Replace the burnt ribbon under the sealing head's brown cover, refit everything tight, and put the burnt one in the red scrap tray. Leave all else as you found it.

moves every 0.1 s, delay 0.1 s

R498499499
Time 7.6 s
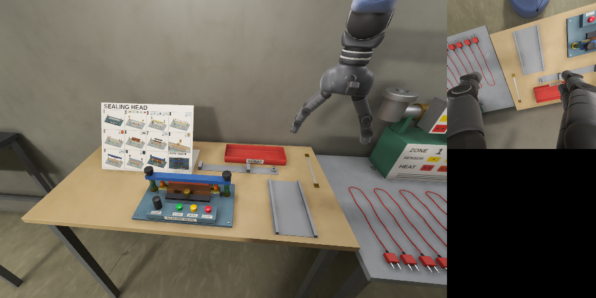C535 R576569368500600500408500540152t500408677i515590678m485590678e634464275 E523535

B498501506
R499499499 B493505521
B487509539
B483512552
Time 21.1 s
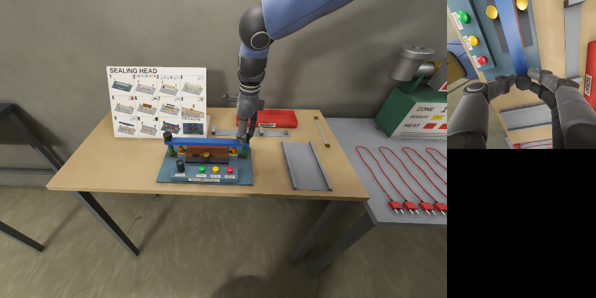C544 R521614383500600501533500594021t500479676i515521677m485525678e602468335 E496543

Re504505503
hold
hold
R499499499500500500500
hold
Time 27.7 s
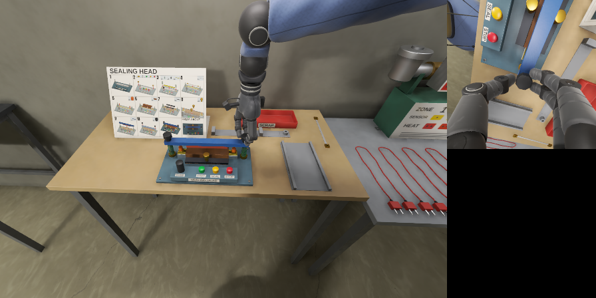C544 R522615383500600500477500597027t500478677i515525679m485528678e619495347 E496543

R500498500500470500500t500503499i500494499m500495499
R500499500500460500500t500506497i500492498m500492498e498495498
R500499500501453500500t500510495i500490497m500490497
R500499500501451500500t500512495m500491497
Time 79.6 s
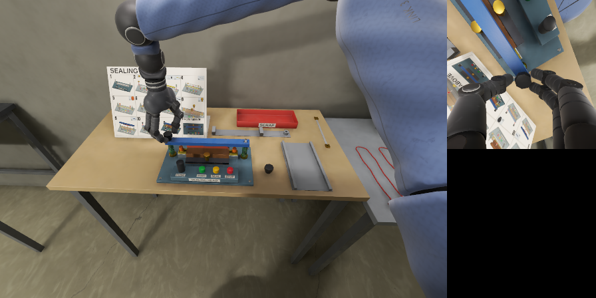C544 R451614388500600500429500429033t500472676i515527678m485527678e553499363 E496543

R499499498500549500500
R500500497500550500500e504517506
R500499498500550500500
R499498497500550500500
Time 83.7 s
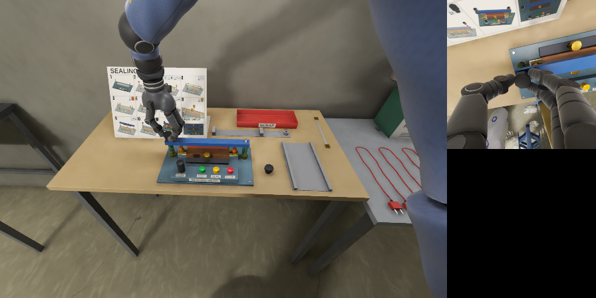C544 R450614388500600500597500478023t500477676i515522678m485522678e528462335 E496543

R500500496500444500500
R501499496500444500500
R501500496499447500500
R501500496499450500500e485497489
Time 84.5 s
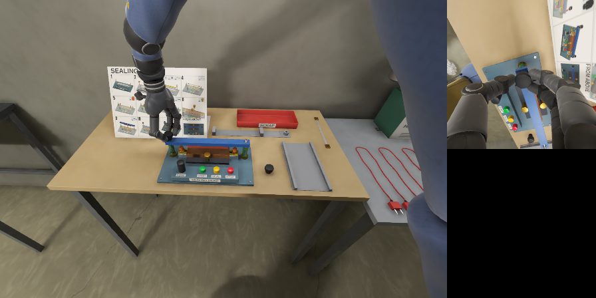C544 R450614387500600501533499594023t500478676i515523678m485523678e518456325 E496543

R501500497500490500500
hold
hold
R499499499500500500500
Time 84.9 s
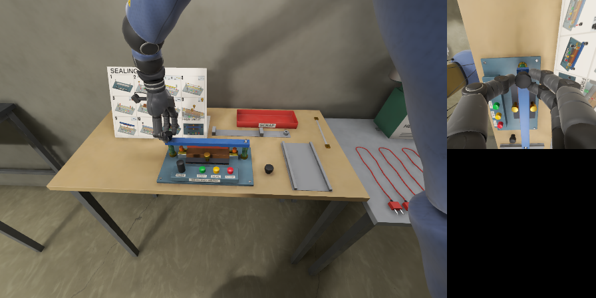C544 R450614387500600500515500599023t500478676i515523678m485523678e521457328 E496543

hold
hold
hold
hold
R500499498500503500500t500506499i500495499m500495499e504505506
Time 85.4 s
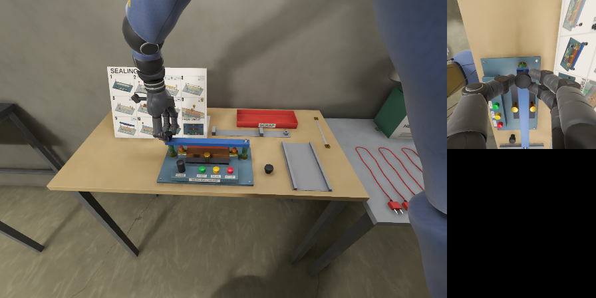C544 R450614387500600501515500599023t500478676i515523678m485523678e521457328 E496543

R501500497499506500500t500501500i500499500m500499500e510508512
R501500497499513500500t500498500i500501500m500501500e519514521
R500500498500522499500t500497500i500502500m500502500e528522531
R499500498500535499500t500497500i500502500m500502500e534531538
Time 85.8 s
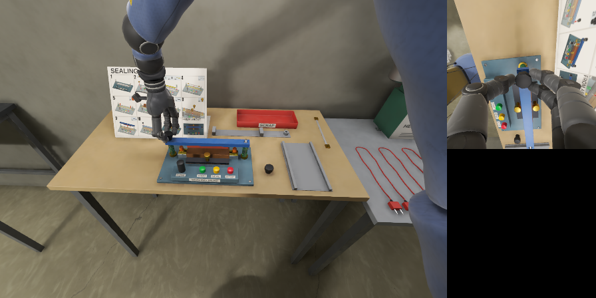C544 R450614387499600500524500597025t500477676i515525678m485524678e526459332 E496543

R499499499500546500500
R499499500500551500500i500500499m500501499
R497498500500552499500
R497499500500553499500t500499500
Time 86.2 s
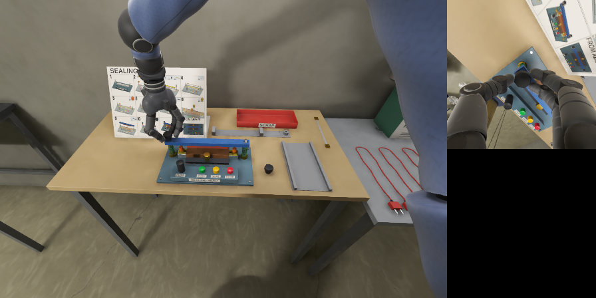C544 R450614387499600500575501566030t500474676i515527678m485526678e538469344 E496543

R498499500500553499500
R499499501500552500500t500499500
R499499501500552500500t500499500e509520515
R499500500500552499500t500499500
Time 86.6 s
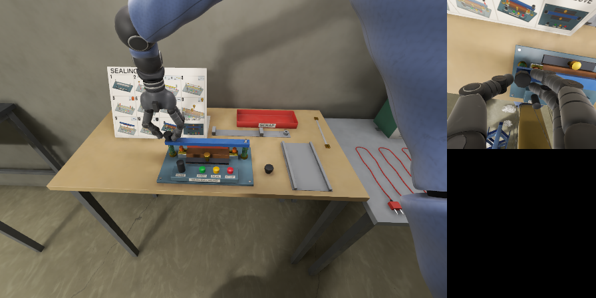C544 R450614387500600500600500495031t500473676i515527678m485527677e544478351 E496543

R499499500500553499500t500499500
R500499500500552499500
R501499500500552499500e508520512
R500499500500549500500
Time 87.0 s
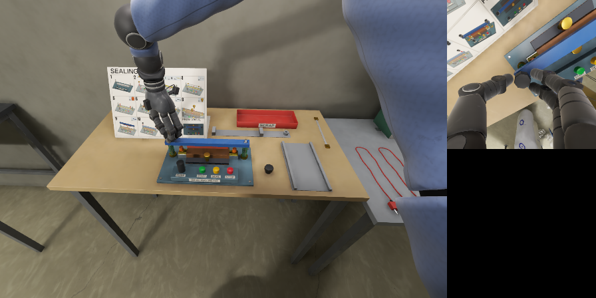C544 R450614388500600500569500427032t500472676i515527678m485527677e548486357 E496543

R500499500500546500500e504514508
R500499499500546499500e501510505
R500499499500548499500
R500499499500551499500e505517508
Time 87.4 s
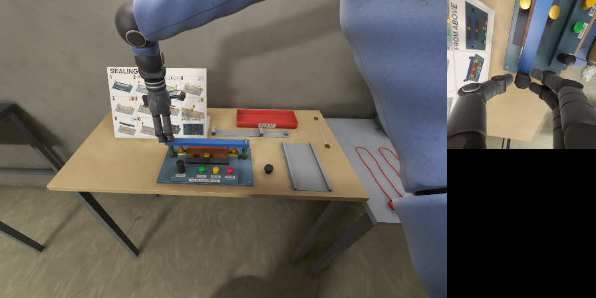C544 R450614388500600500506500400032t500472676i515527678m485527677e550491360 E496543

R501499499500552500500
R500499498500552500500
R501499498500551499500e504517508
R500499497500550499500
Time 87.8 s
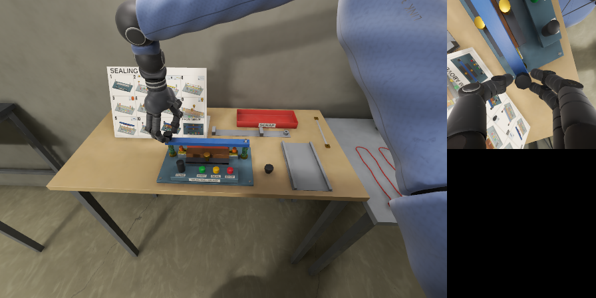C544 R451614388499600500436500423032t500472676i515527678m485527677e554498363 E496543

R499499497500549500500
R499500498500549500500e503517507
R500499498500550500500
R499498497500550499500
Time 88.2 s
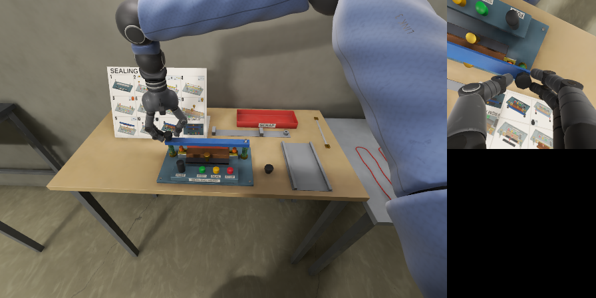C544 R451614388500600500401500485033t500472676i515527678m485527677e555505366 E496543

R499499497500550499500e501517506
R498499498500548500500e500507502
R499500498500541500500e498489496
R499499498500532500500e494474490
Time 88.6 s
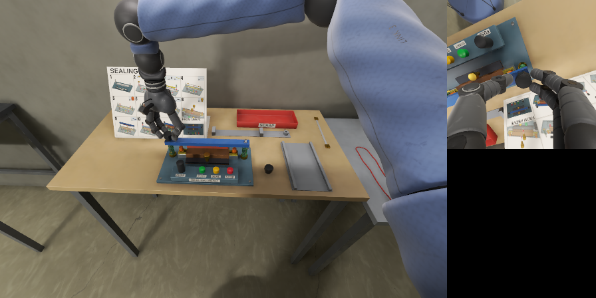C544 R451614387500600500416500554033t500472676i515527678m485527677e556510368 E496543

R499498498500522500500e493474490
R499498498500514500500e495482492
hold
hold
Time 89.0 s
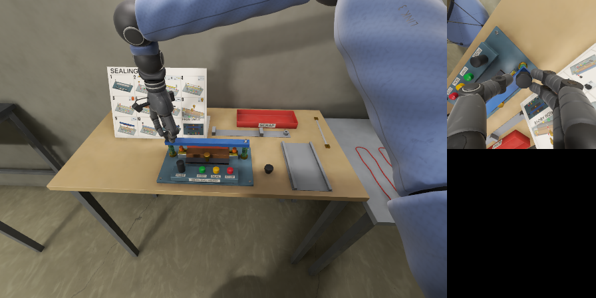C544 R451614387500600500440500580033t500472676i515527678m485527677e554500364 E496543

hold
R499499499500500500500
Rt500505500i500501500m500496500
R499499499500499500500
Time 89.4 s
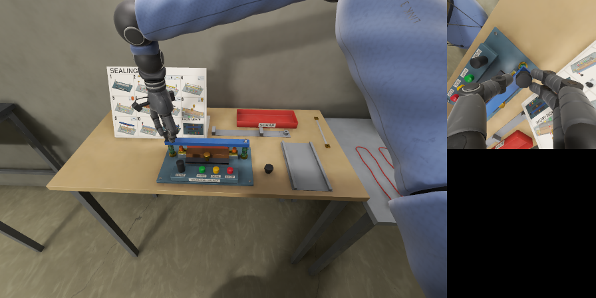C544 R451614387500600500441500581033t500472676i515527678m485527677e554499363 E496543

R499499499500497500500
R499499499500495500500t500505500m500501500
R499499498500491500500
R500499499500483500500t500501500m500499500e498494498
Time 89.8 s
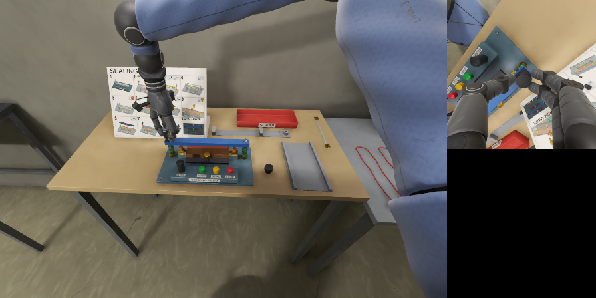C544 R451614387500600500437500577027t500477677i515528678m485525678e554499363 E496543

R500499500500473500500t500504498i500496499m500494499
R499499500500461500500t500508497i500493499m500491498
R499499500500453500500t500511496i500490498m500490497e494487493
R499499499501449500500t500511496i500492498
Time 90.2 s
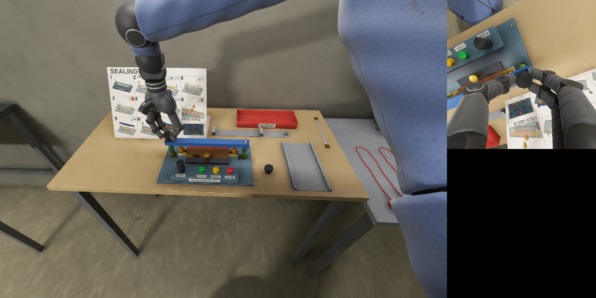C544 R451614387500600500409500542024t500479676i515526677m485524678e553495362 E496543

R499499499500449500500t500512496i500492498m500490497e492483490
R499499499500449500500
R499499499500449500500e491483490
R499499498500449500500
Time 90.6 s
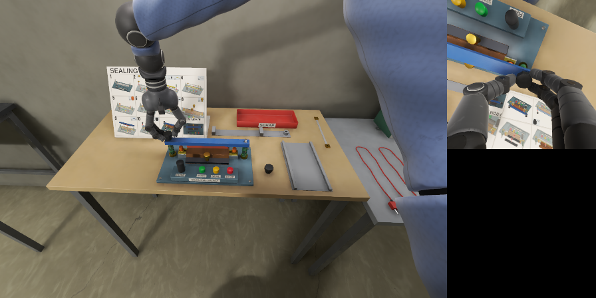C544 R451613388500600500405500469023t500479676i515525677m485523678e550487357 E496543

R498499498500448500500e489483489
R498499498500447500500
R499499497500446500500e487483487
R499500497500446500500
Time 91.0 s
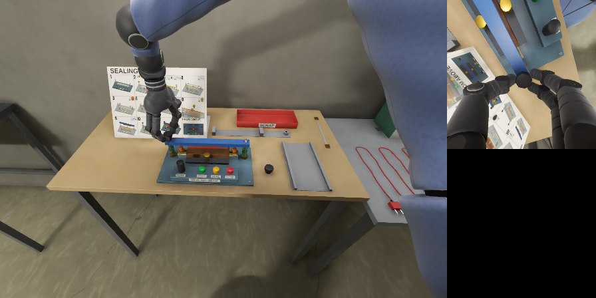C544 R451614389500600500452500412023t500479676i515524677m485523678e545480352 E496543

R499500497500446500500e485484487
R499500497500447500500
R499500496500447500500e483484485
R500500496500446500500e482484484
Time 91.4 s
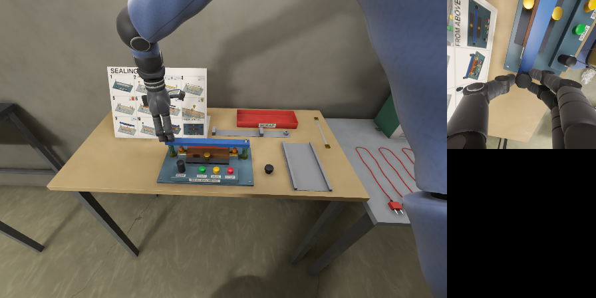C544 R450614389500600500528500404023t500478677i515524677m485523677e539472346 E496543

R500500496499445500500e482485484
R500500496499444500500e481487484
R501500496500444500500e480487483
R501500496500444500500e479488483
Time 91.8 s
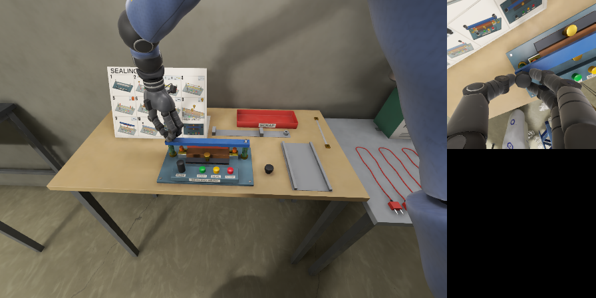C544 R450613388500600500588500453023t500478677i515524677m485522677e532464339 E496543

R501500496500444500500e479489482
R502500496500444500500e478490482
R502500497500444500500e477491482
R502500497500445500500
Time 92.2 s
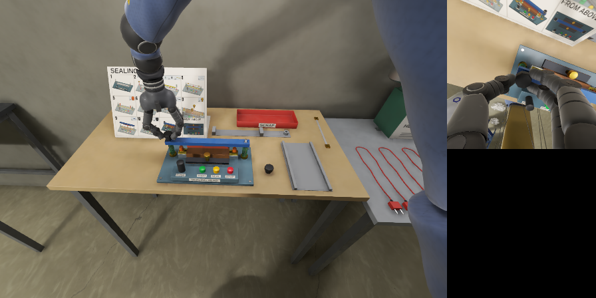C544 R450613387500600500595500533023t500478677i515524677m485522677e523458330 E496543

R502500497500448500500
R502500497500451500500e487498492
R502500498499458500500e501503505
R502500499499466500500e513508515
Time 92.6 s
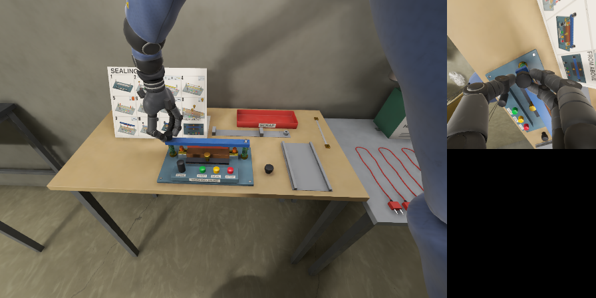C544 R450613387500600500548500588023t500479676i515525677m485523678e516455323 E496543

R502500499500475500500e517509517
R501500498500484500500e514509515
R500499498500492500500e511507512
R500498498e509506510
